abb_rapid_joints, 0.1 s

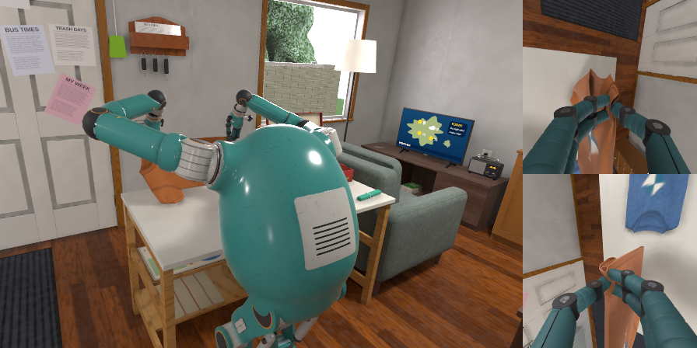R joints 95 54 -41 95 60 -96 -129, 647 -174 293, 51 1 -86, -86 -1 -51, 0, tips 0 -7 145, 12 5 146, -12 6 146. L joints 111 67 -70 96 -106 79 57, 651 204 296, 52 1 -85, 85 1 52, 0, tips 0 10 145, 12 -7 146, -12 -7 146. Torso joints 406. Base. Camera -721 572 684, 77 -53 -34, -55 -83 6
T_ROB_R: MoveAbsJ [94.7,54.1,-41.4,94.9,59.8,-96.0,-128.9], vmax, fine, tool0;
T_ROB_R: g_MoveTo 0.0;
T_ROB_R: Set_thumb [0.0,-7.1,145.5];
T_ROB_R: Set_index [11.5,5.0,146.2];
T_ROB_R: Set_middle [-11.5,5.9,146.3];
T_ROB_L: MoveAbsJ [111.2,67.1,-69.8,96.0,-106.0,78.6,57.0], vmax, fine, tool0;
T_ROB_L: g_MoveTo 0.0;
T_ROB_L: Set_thumb [0.0,9.9,145.5];
T_ROB_L: Set_index [11.5,-6.9,146.2];
T_ROB_L: Set_middle [-11.5,-6.7,146.2];
Set_torso [405.7];
Set_base [0.0,0.0,0.0];

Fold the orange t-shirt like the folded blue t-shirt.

T_ROB_R: MoveAbsJ [91.9,55.2,-41.1,99.4,60.3,-96.7,-125.8], vmax, fine, tool0;
T_ROB_R: Set_thumb [0.0,17.4,130.8];
T_ROB_R: Set_index [11.5,-12.8,137.0];
T_ROB_R: Set_middle [-11.5,-12.9,136.8];
T_ROB_L: MoveAbsJ [109.3,68.8,-70.0,100.8,-106.6,78.5,60.1], vmax, fine, tool0;
T_ROB_L: Set_thumb [0.0,-14.9,131.1];
T_ROB_L: Set_index [11.5,12.0,136.6];
T_ROB_L: Set_middle [-11.5,11.5,137.0];
Set_base [0.0,-0.1,0.0];
